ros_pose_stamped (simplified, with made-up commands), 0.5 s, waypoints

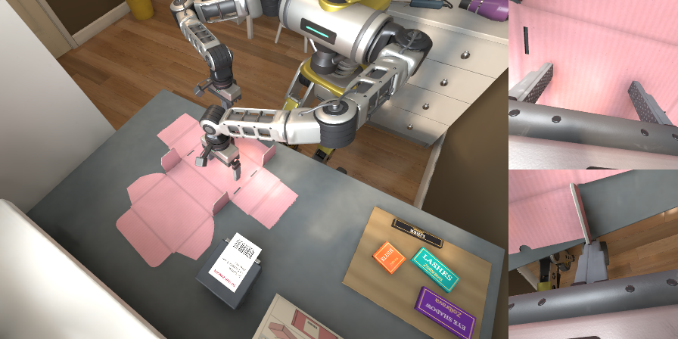R 346 -164 802, 4 0 -100, 5 -100 0, 0. L 500 -17 775, 7 1 -100, 5 -100 0, 108. Base. Camera 695 360 1459, -32 -38 -87, -70 71 -5
right_pose: {position: {x: 0.3458, y: -0.1635, z: 0.8018}, orientation: {x: -0.999, y: -0.025, z: -0.020, w: 0.000}}
right_gripper: {position: 0.0000}
left_pose: {position: {x: 0.5001, y: -0.0175, z: 0.7753}, orientation: {x: -0.999, y: -0.026, z: -0.036, w: 0.002}}
left_gripper: {position: 0.1080}
base: {forward: 0.0000, left: 0.0000, turn_left: 0.000}

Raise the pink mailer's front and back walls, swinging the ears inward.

right_pose: {position: {x: 0.3588, y: -0.1630, z: 0.8110}, orientation: {x: -1.000, y: -0.029, z: -0.010, w: 0.000}}
right_gripper: {position: 0.0003}
left_pose: {position: {x: 0.4999, y: -0.0166, z: 0.7593}, orientation: {x: -0.999, y: -0.026, z: -0.035, w: 0.014}}
left_gripper: {position: 0.1100}
